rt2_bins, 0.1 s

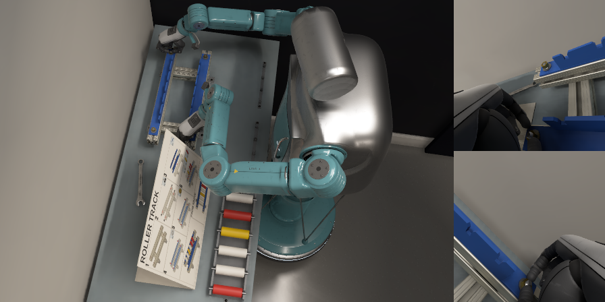R 524 -381 858, -1 0 -100, 100 -5 -1, 2, tips 18 34 106, 19 58 108, 7 44 68. L 427 -33 860, 0 -1 -100, -81 -58 1, 9, tips 18 -30 107, 18 -64 108, 6 -44 72. Base. Camera 338 710 2365, -2 -42 -91, -100 -4 4

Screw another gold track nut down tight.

0 127 128 128 127 128 85 254 128 129 127 128 127 127 128 127 127 127 128 128 127 128 171 232 128 128 128 128 128 128 128 128 130 128 128 128
